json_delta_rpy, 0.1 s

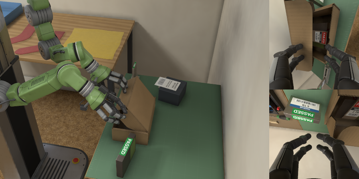R 524 -167 201, 77 -5 -63, -5 99 -14, 14, tips 19 -15 146, 18 15 146, -18 15 146, -18 -15 147. L 469 17 162, 68 1 -73, -73 -1 -68, 61, tips 18 38 147, 18 -39 147, -18 -37 146, -18 38 147. Base. Camera 734 -949 978, -15 77 -63, 98 20 1

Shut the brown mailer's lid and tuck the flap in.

{"right": {"position": {"x": 17.8, "y": 4.8, "z": -1.0}, "rotation": {"roll": -0.4, "pitch": 3.7, "yaw": 2.3}}, "left": {"position": {"x": 0.4, "y": 0.0, "z": -0.2}, "index": {"index_x": 0.0, "index_y": 0.9, "index_z": -0.1}}}
